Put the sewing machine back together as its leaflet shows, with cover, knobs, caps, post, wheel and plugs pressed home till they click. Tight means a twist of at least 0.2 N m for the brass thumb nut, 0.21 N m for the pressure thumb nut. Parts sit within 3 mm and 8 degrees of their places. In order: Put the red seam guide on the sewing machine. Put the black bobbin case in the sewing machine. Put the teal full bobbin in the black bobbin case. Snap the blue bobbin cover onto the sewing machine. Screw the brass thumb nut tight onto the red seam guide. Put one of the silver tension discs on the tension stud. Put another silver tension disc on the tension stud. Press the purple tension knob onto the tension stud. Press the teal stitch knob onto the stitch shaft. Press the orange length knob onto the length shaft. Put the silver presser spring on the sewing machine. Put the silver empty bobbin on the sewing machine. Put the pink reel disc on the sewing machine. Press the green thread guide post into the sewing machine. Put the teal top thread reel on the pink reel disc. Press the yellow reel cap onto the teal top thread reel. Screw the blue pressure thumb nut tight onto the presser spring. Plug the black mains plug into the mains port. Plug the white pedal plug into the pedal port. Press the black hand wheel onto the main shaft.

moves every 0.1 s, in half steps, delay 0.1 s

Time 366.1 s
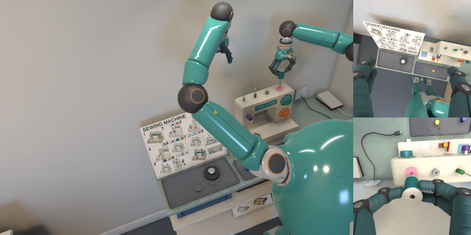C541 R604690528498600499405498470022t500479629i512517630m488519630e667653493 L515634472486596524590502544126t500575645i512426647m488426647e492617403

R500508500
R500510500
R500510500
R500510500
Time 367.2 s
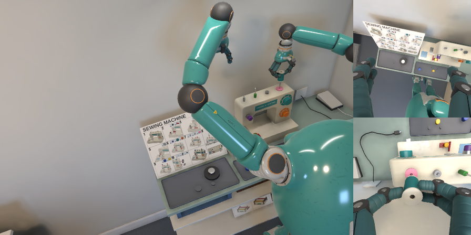C541 R604693528498600499405498470022t500479629i512517630m488519630e667654493 L515634472486596524590502544126t500575645i512426647m488426647e492617403

R500526500e506504499
R500532500
R500536500
R500538500
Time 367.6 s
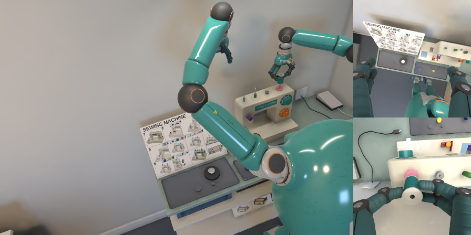C541 R603699528498600499405498470022t500479629i512517630m488519630e669657494 L515634472486596524590502544126t500575645i512426647m488426647e492617403

R500532500
R500524500
R500516500
R500508500
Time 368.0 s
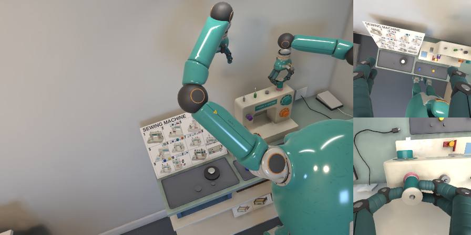C541 R603706528498600499405498470022t500479629i512517630m488519630e670659494 L515634472486596524590502544126t500575645i512426647m488426647e492617403

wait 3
Rt500503498i500498499m500496498
Rt500499500i500499500m500499500
Rt500498500i500502500m500501500
Rt500498500i500503500m500503500
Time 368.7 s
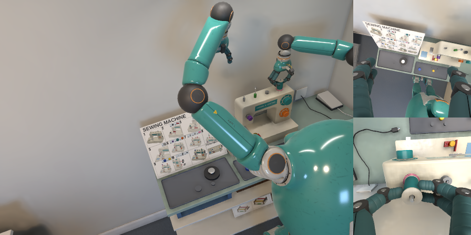C541 R603706528498600499405498470024t500477630i512517631m488519631e670660494 L515634472486596524590502544126t500575645i512426647m488426647e492617403

Rt500497500i500505500m500504500
Rt500495500i500507500m500506500
Rt500497500m500504500
Rt500499500
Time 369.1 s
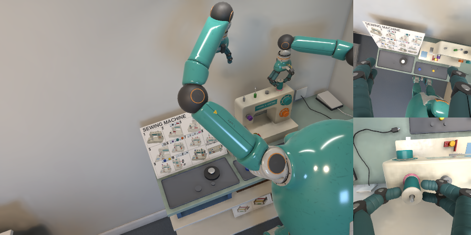C541 R603706528498600499405498470035t500473629i512524631m488525631e670660494 L515634472486596524590502544126t500575645i512426647m488426647e492617403

hold
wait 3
R500492500
R500484498
R499476494502498500500
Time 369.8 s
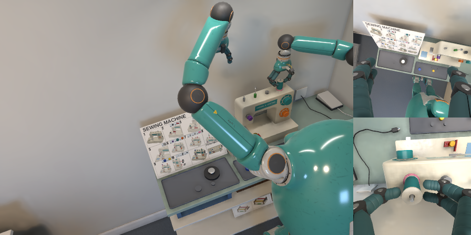C541 R604706528498600499405498470035t500473629i512525631m488525631e670659494 L515634472486596524590502544126t500575645i512426647m488426647e492617403

R499478485502494500500t500502500i500499500m500499500
R498502458500486500500
R497530429500478500500t500501500
R497550413500474500500e530512497
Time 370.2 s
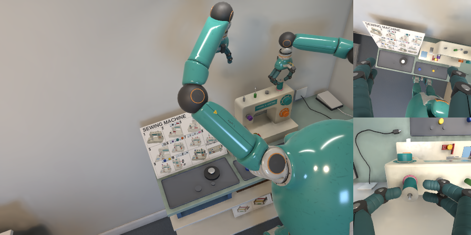C541 R603704521498600500407498463033t500474629i512525631m488525631e673659493 L515634472486596524590502544126t500575645i512426647m488426647e492617403

R495558404500472500500
R496562400498470500500
R494560400498468500500
R493562402500470500500
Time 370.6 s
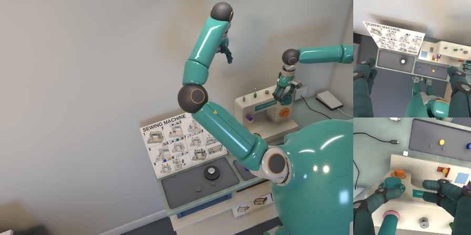C541 R602715503499600501416499446033t500474629i512525631m488525631e677662493 L515634472486596524590502544126t500575645i512426647m488426647e492617403

R493562402500470500500
R493562403498470500500e482524508
R489566409498470500500
R478576429500470500500
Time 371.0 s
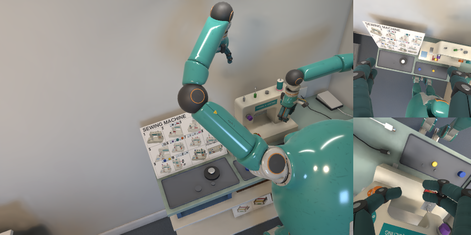C541 R601730480499600500432500427033t500474629i512525631m488525631e673669495 L515634472486596524590502544126t500575645i512426647m488426647e492617403

R465588448500470500500
R454594468500468500500
R448600479500468500500
R447602481500470500500
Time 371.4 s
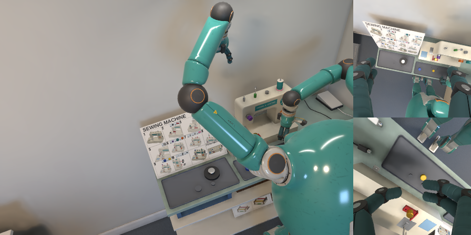C541 R593750469500600500451500413033t500474629i512525631m488525631e659683497 L515634472486596524590502544126t500575645i512426647m488426647e492617403

R449596483500472500500
R460574488500478500500
R473550491500486500500
R487524495502492500500
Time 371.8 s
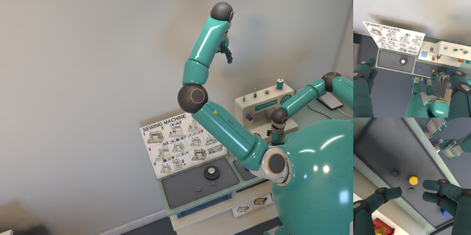C541 R583767467500600500467500406033t500474629i512525631m488525631e649693496 L515634472486596524590502544126t500575645i512426647m488426647e492617403

hold
R500498502500500502500
hold
R502500500
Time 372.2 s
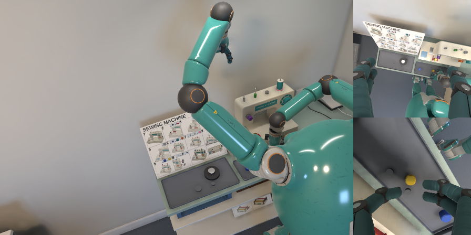C541 R582770466500600500470500405033t500474629i512525631m488525631e648695495 L515634472486596524590502544126t500575645i512426647m488426647e492617403

R500502500
R500516502
R501530504
R501540502
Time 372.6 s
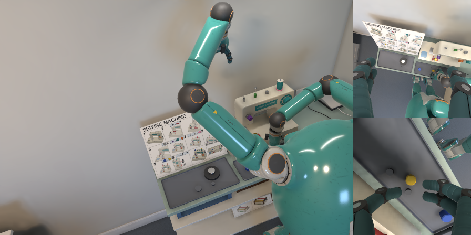C541 R582771466500600500470500405033t500474629i512525631m488525631e648696495 L515634472486596524590502544126t500575645i512426647m488426647e492617403

R501542502e495518495
R500536502
R500526502t500503500i500496500m500496500
Rt500504500i500495500m500495500
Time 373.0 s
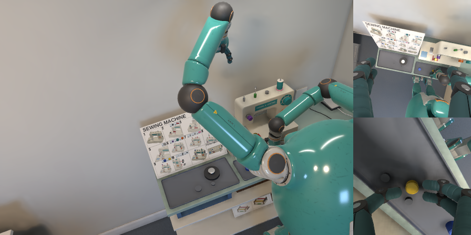C541 R582781467500600500470500405033t500474629i512524631m488524631e647700494 L515634472486596524590502544126t500575645i512426647m488426647e492617403

R500502500t500504500i500495500m500495500
R500500500t500503500i500495500m500495500
Rt500503500i500495500m500495500
Rt500503500i500495500m500495500
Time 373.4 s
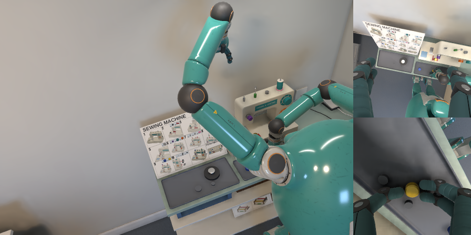C541 R582782467500600500470500405022t500479630i512518631m488518631e647701494 L515634472486596524590502544126t500575645i512426647m488426647e492617403

Rt500503500i500495500m500495500
Rt500499500i500495500m500498500
Rt500500499i500499500
Rt500503498i500499499m500498499
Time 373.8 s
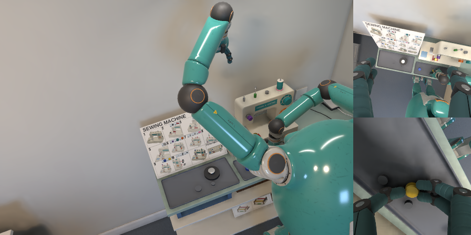C541 R582781467500600500470500405017t500480630i512514631m488515631e647701494 L515634472486596524590502544126t500575645i512426647m488426647e492617403

Rt500506497i500498498m500496498
Rt500505498
Rt500505498i500496498m500495498
hold
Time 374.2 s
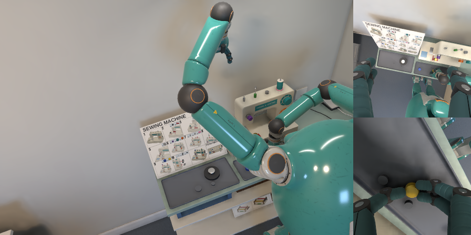C541 R582782467500600500470500405016t500481629i512514630m488515631e647701494 L515634472486596524590502544126t500575645i512426647m488426647e492617403

hold
R500492500
R501478502500502500500
R503452513500508500500
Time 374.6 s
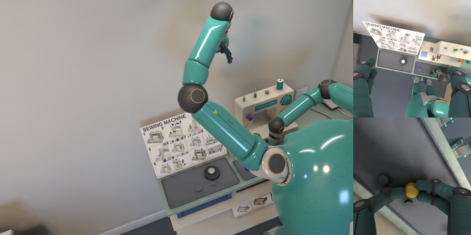C541 R582779467500600500470500405015t500481629i512514630m488514631e648699494 L515634472486596524590502544126t500575645i512426647m488426647e492617403

R506426524500514500500t500505498
R510404535500520498500i500495498m500494497
R512390542500526498500
R513384548500528500500t500506498
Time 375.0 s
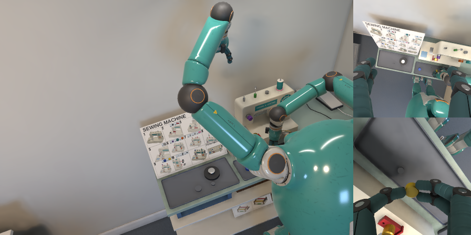C541 R584763473500600501459501409015t500481629i512513631m488514631e651691496 L515634472486596524590502544126t500575645i512426647m488426647e492617403

R513384548500528500500
R513384548498528500500e531426501
R515384549498528500500i500495497
R515386549500528498500
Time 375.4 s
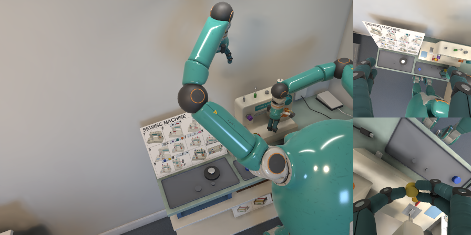C541 R587734485499600500438500421015t500482629i512513631m488514631e660672497 L515634472486596524590502544126t500575645i512426647m488426647e492617403

R513386548500528498500
R513384548500528500500
R515386549500528500500
R516394553500528498500e508444485
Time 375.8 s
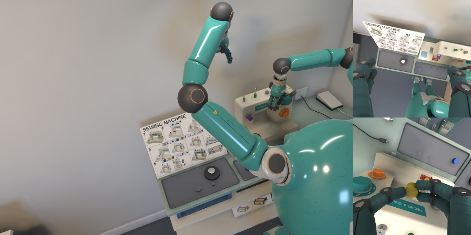C541 R590709495499600500423500436015t500482629i512513631m488514631e664660495 L515634472486596524590502544126t500575645i512426647m488426647e492617403

R517410564500528498500e505452487
R524442586500528500500e506474493
R531476607500528500500e504496499
R535492618502528499500
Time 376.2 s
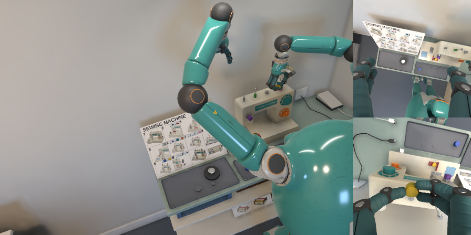C541 R594696509500600499413499451015t500482629i512513631m488514631e665653493 L514634472486596524590502544126t500575645i512426647m488426647e492617403

R536498614502528499500
R528504587502520499500
R517502558502512499500
R507502531502506500500
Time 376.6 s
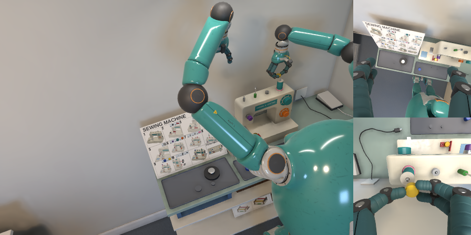C541 R601695531500600500405500467015t500482629i512513631m488514631e663654494 L515634472486596524590502544126t500575645i512426647m488426647e492617403

R503502513502504500500
hold
R500500502
hold
hold
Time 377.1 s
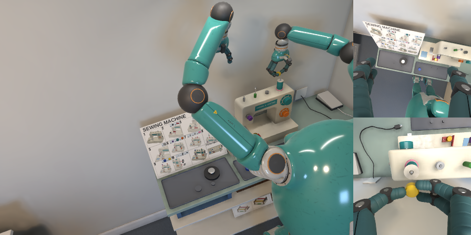C541 R602695534500600501405500470015t500482629i512513631m488514631e662655494 L515634472486596524590502544126t500575645i512426647m488426647e492617403

hold
R501502496
R502502492
R504502493m500493496
R504504493
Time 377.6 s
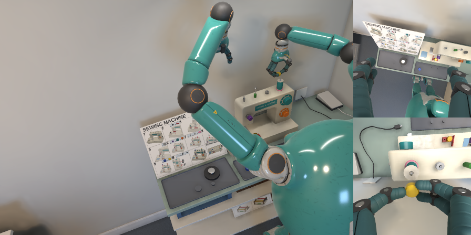C541 R602695533500600501405500470015t500482629i512513631m488514631e663655494 L515634472486596524590502544126t500575645i512426647m488426647e492617403

R502504490498500500500
R502504490
R502504490
R502504490
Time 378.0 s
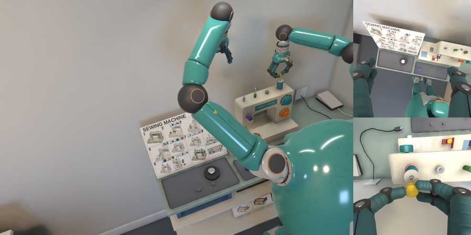C541 R603696531500600500405500470015t500482629i512513631m488514631e665655494 L515634472486596524590502544126t500575645i512426647m488426647e492617403

R504502491
R504502491
R502504490
R500506492
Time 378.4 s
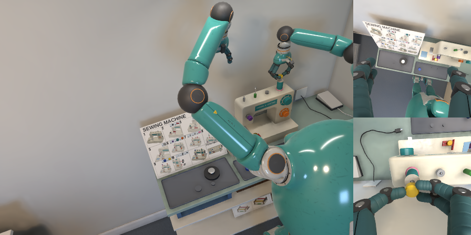C541 R603697529500600500405500470015t500482629i512513631m488514631e666656494 L515634472486596524590502544126t500575645i512426647m488426647e492617403

R501508496
R500510500
R500512500
R500512500
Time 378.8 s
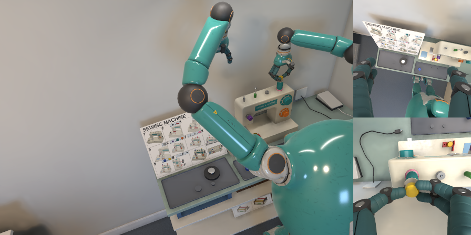C541 R603698528500600500405500470015t500482629i512513631m488514631e667657494 L515634472486596524590502544126t500575645i512426647m488426647e492617403

R500510500
R500508500
hold
hold
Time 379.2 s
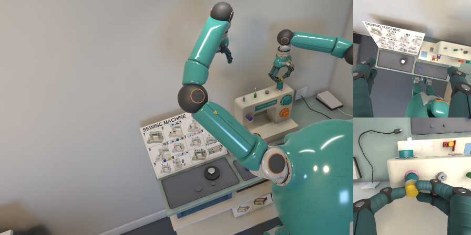C541 R603700528500600500405500470015t500482629i512513630m488514631e668657494 L515634472486596524590502544126t500575645i512426647m488426647e492617403

hold
R500506500t500511495i500490494m500489493
R500510500t500518490i500485491m500483490e502498499
R500514500t500521487i500483489m500481488
R502516500
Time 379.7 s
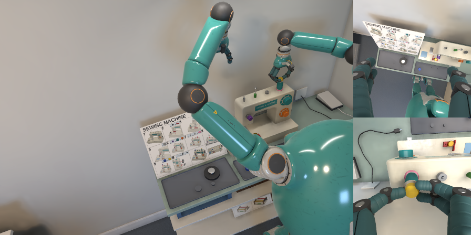C541 R603700528500600500405500470015t500482629i512513630m488514630e668657494 L515634472486596524590502544126t500575645i512426647m488426647e492617403

R500522500
R500526500498500500500t500521488
R500530500t500521486i500483490m500482490
R500532500
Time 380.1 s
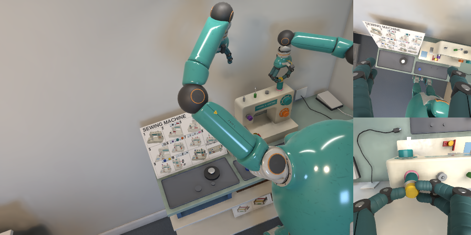C541 R603701528499600501405499470015t500482629i512513629m488514630e668657494 L515634472486596524590502544126t500575645i512426647m488426647e492617403

R500536500
R502540500
R500502502498500500500 L499502504
hold
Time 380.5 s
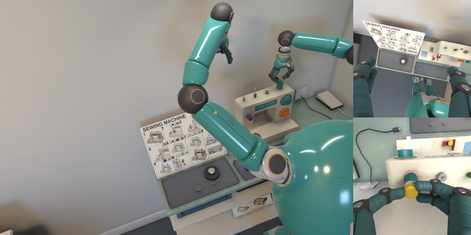C541 R603701528498600501405499470015t500481628i512513628m488514629e668658494 L515634472486596524590502544126t500575645i512426647m488426647e492617403

R500502502
hold
R500504502500500498500
hold
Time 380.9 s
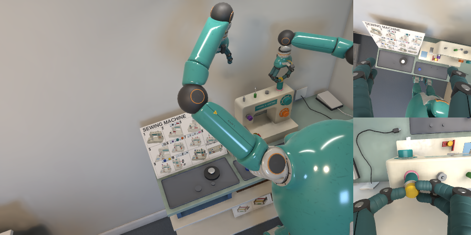C541 R603701528499600500405499470015t500482629i512513630m488514630e668658494 L515634472486596524590502544126t500575645i512426647m488426647e492617403

hold
R500500500
R500498500
hold
Ri500482489m500481489
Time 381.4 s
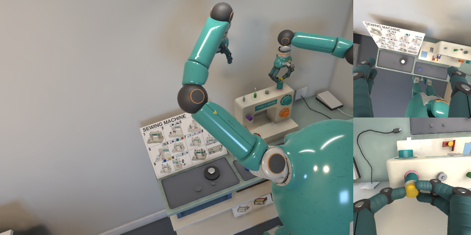C541 R603701528499600500405499470014t500482629i512513630m488515631e668657494 L515634472486596524590502544126t500575645i512426647m488426647e492617403

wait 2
Rt500514492i500488493m500487493
R498502500t500504498i500497498m500497498
Rt500499500i500501500m500501500 L500502502
Rt500498500i500503500m500503500
Rt500497500i500504500m500504500
Rt500495500i500507500m500506500
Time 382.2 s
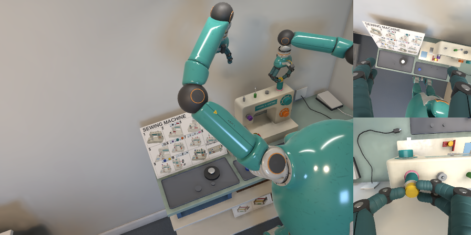C541 R603701528499600500405499470018t500480629i512515631m488516631e668657494 L515634473486596524590502544126t500575645i512426647m488426647e492617403

Rt500495500i500507500m500506500
Rm500504500 L500500500
R502502500t500500501
hold
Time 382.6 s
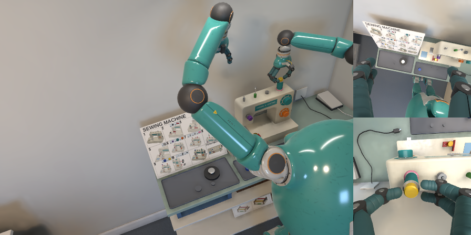C541 R603701528499600500405499470030t500475629i512522631m488522631e668657494 L515634473486596524590502544126t500575645i512426647m488426647e492617403

hold
Rt500501500
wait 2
R500494500
R504484493t500496500i500504500m500504500
R510480469t500495500i500505500m500505500
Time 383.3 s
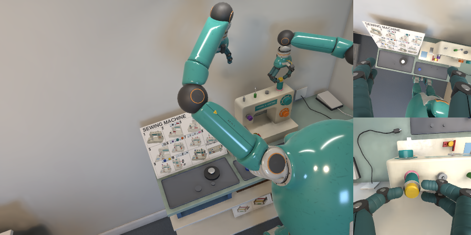C541 R603700528499600500405499470029t500476630i512522631m488522631e668657494 L515634473486596524590502544126t500575645i512426647m488426647e492617403

R519484441
R528490412e554486482
R530500394e559486479
R511518398e538496487
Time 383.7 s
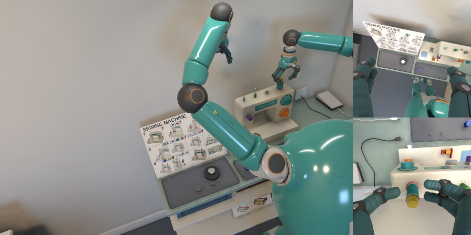C541 R607697516499600501405500470038t500472630i512527631m488527631e676655491 L514634473486596524590502544126t500575645i512426647m488426647e492617403

R485542412e506510501
R454562427e472518514
R431580436e442528525
R424584440e428534526
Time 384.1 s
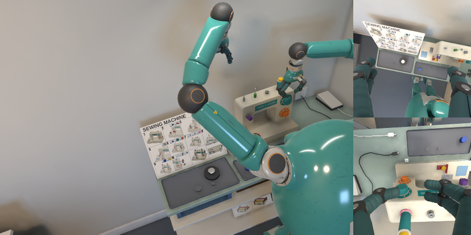C541 R603707495500600501405500470039t500471630i512527631m488527631e675657492 L515634473486596524590502544126t500575645i512426647m488426647e492617403

R424584440e422538524
R426580441e418538517
R427584443e415544512
R426582443500498502500
